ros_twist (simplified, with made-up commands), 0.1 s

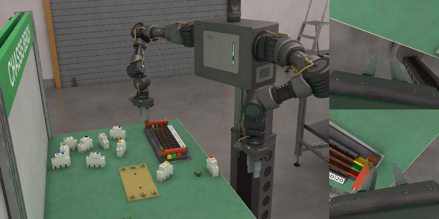R 220 -503 71, 0 1 -100, 36 -93 0, 38. L 350 380 142, 0 0 -100, -30 -95 0, 31. Base. Camera 1395 1198 895, -57 -74 -35, -78 63 -4

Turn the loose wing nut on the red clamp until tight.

right_twist: {linear: {x: 0.042, y: 0.088, z: 0.001}, angular: {x: -0.03, y: 0.00, z: 0.22}}
right_gripper: {position: 0.038}
left_twist: {linear: {x: 0.000, y: 0.000, z: 0.000}, angular: {x: 0.00, y: 0.00, z: 0.00}}
left_gripper: {position: 0.031}
cmd_vel: {linear: {x: 0.000, y: 0.000}, angular: {z: 0.00}}
